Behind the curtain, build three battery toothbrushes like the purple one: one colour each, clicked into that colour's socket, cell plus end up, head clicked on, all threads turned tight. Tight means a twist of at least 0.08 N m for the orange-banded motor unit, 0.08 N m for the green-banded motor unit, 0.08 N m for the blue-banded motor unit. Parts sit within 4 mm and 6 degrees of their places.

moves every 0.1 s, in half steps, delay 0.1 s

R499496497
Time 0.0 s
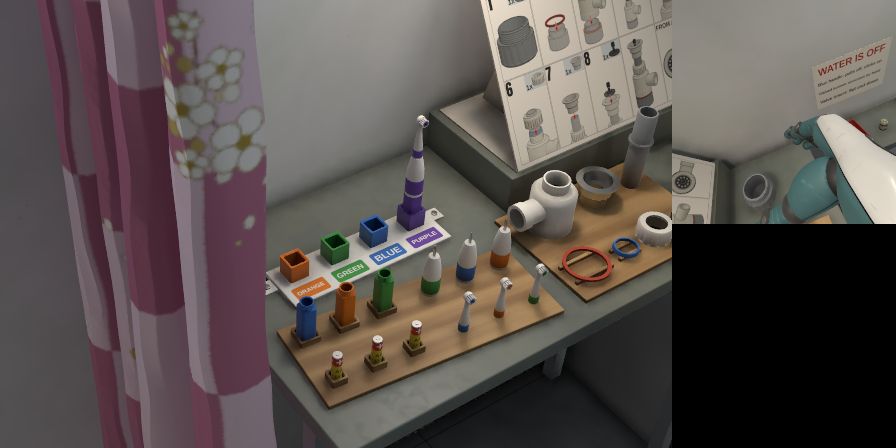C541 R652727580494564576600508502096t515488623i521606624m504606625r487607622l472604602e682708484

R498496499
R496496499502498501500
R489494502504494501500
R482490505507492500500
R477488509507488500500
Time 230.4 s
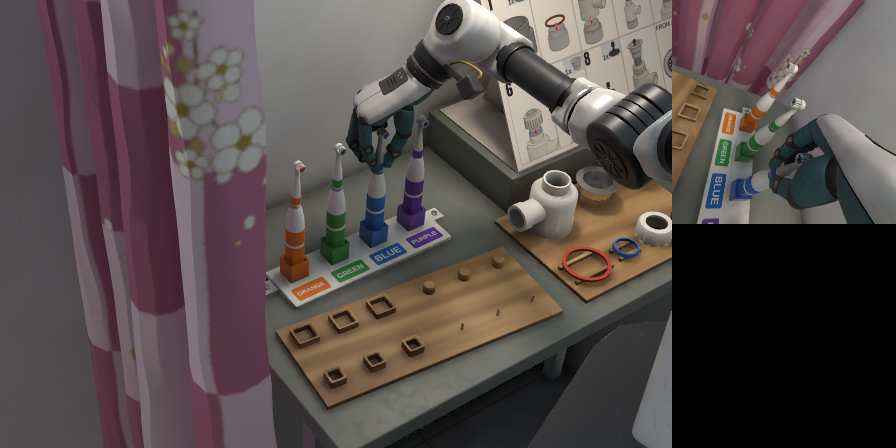C541 R520741560498600497402498481004t515536624i525554625m506556624r490543556l478542551e591689508

Rt500498500i500502500m500502500
R499496497t500496500i500504500m500504500
R502476497t500491500i500514500m500512500r500499502l500499501
R501452496t500479500i499526499m500522501r500498505l500499504
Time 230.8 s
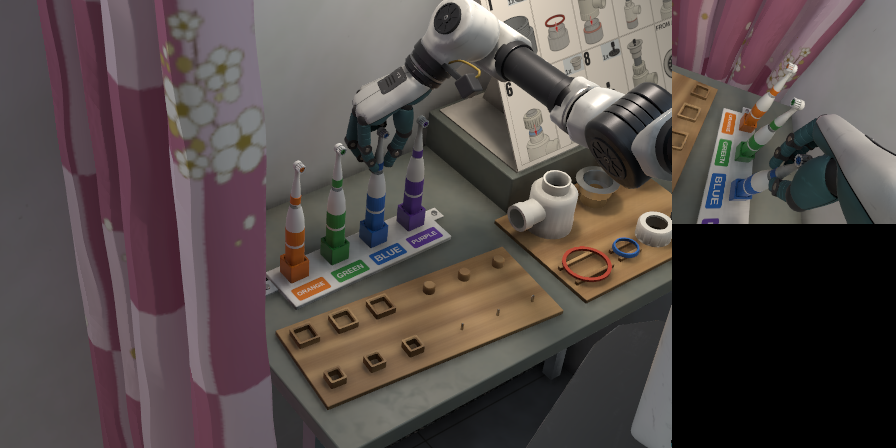C541 R520741561499600497402498481009t515533625i525556626m506558624r490543556l478542551e591689508

R502434497t500471500i499532500m500529501r500499504l500499503
R502430497t500466499i499534499m500535500r500498506l501499505
R503434495502506504500t500474498i500526499m500527500l501499504
R504444493502512508500i500514498m500516499r500499504l501499504
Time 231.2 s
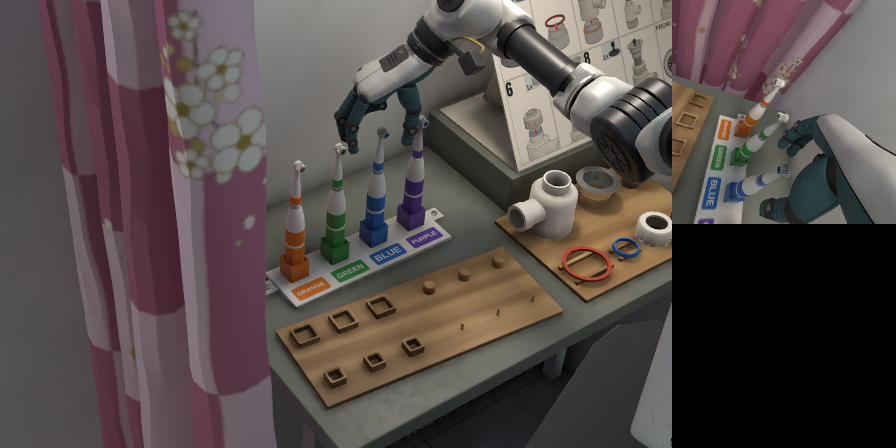C541 R520730561499600497402498481073t515503625i524592626m507590626r490541561l478540555e592688510

R507454493503520514500
R507460493503524517500r500500502
R507468490502522516500
R504476491501514513500
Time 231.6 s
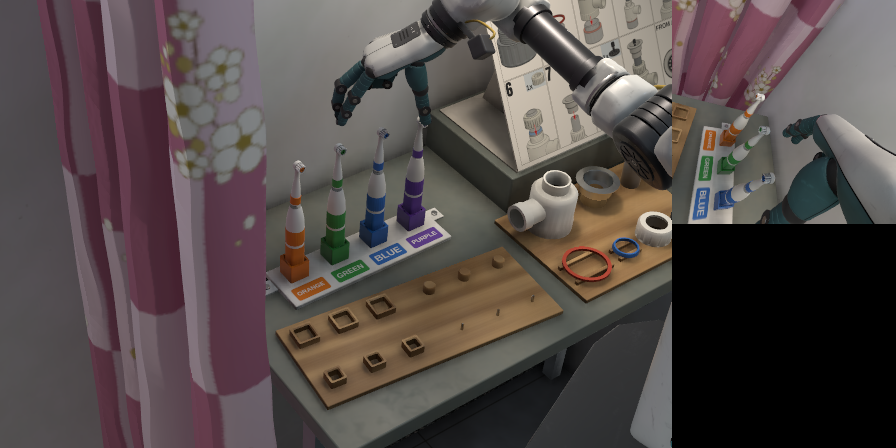C541 R521721560490600500401490493096t515488623i524606624m507606625r490540565l479539559e601691509

R502486494500508507500
hold
hold
hold
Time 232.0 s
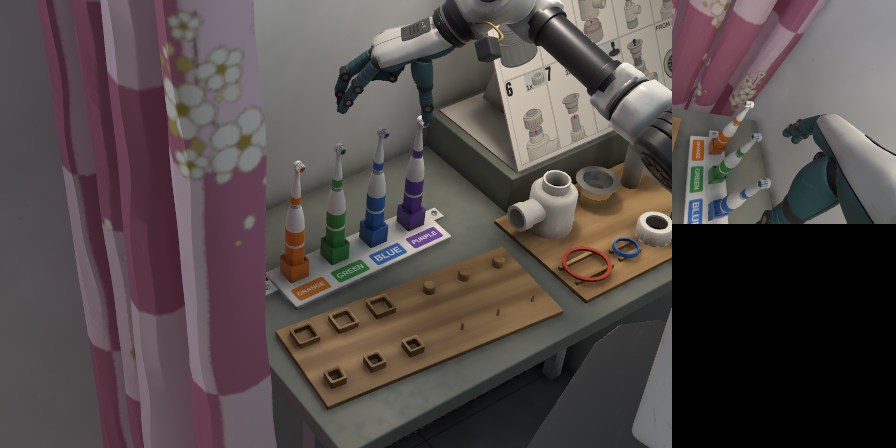C541 R521718559485599501401485500096t515488623i524606624m507606625r490540566l479539559e606693509

hold
hold
R503496495
hold
hold
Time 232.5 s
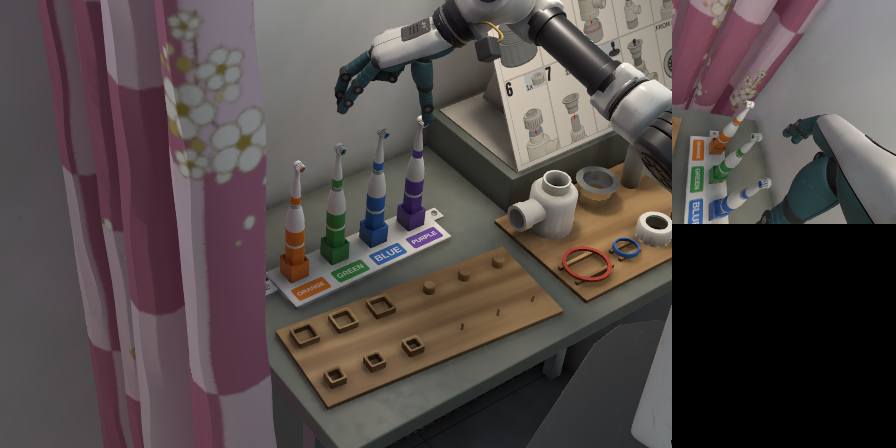C541 R521718559485599501401485500096t515488623i524606624m507606625r490540566l479539559e606693509

hold
Ri499500500
Rm499500500r500499505l500500501
Ri498500500r499501525l501498515
Ri498500500m498500500r497527550l499510538
Ri498500500r498561548l494542546
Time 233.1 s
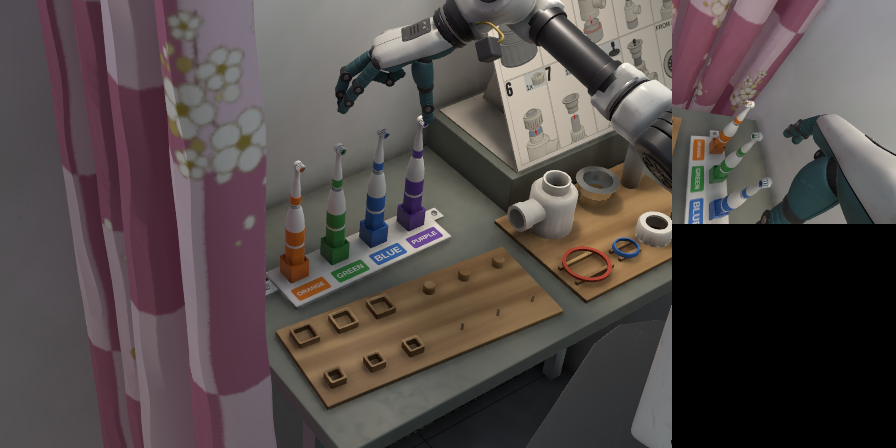C541 R521718559485599501401485500096t515488623i523606624m506606625r490538584l480537569e606693509

Rr499560527l492562527
Rr500534505l495550505
Rr500515498l499525494
Rl500510495
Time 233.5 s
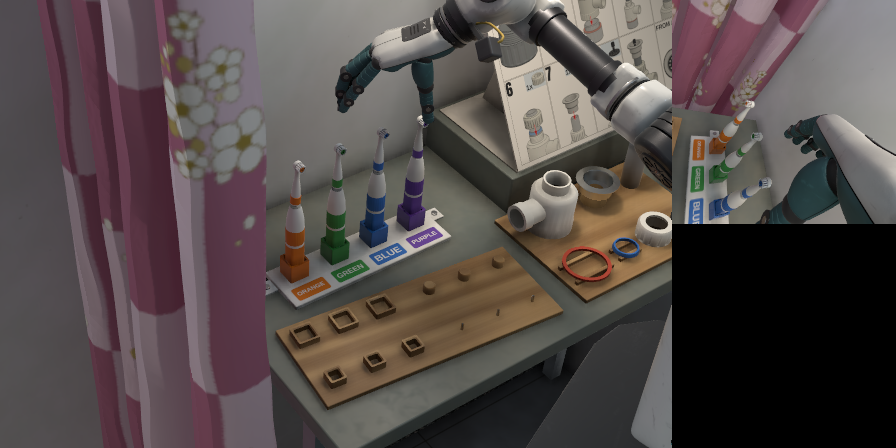C541 R521718559485599501401485500096t515488623i521606624m504606625r488600623l472598606e606693509

R499498497502502504500
R495502497503508509500
R492508497503514517500r500501500
R487512498503520524500
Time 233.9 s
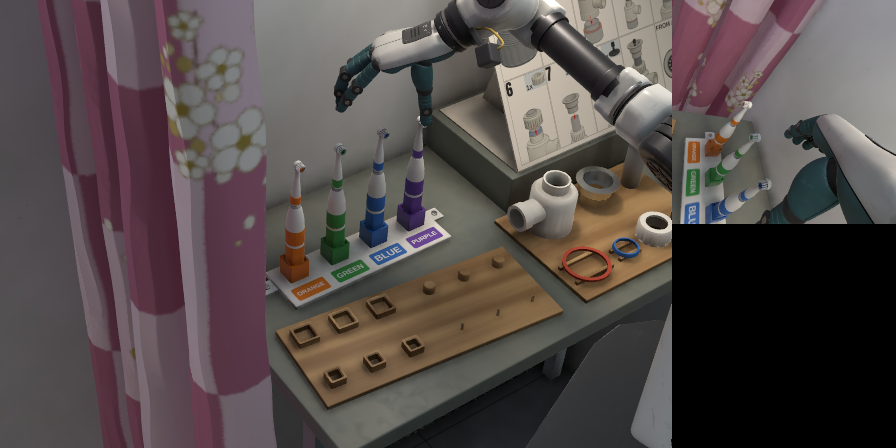C541 R520719559481598503402480503096t515488623i521606624m504606625r488606622l472603603e608694508

R486516500503522528500
R486518500503524531500
R487522498503524528500
R488530497503524524500
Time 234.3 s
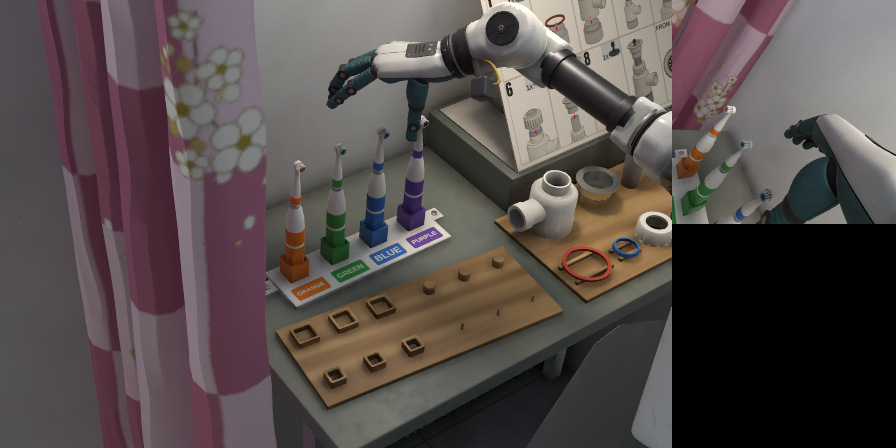C541 R517723560463592509409462517096t515488623i521606624m504606625r488607622l472603603e614699504

R491540496503522517500
R493556496502522508500
R498564496501522503500
R499566494500522500500
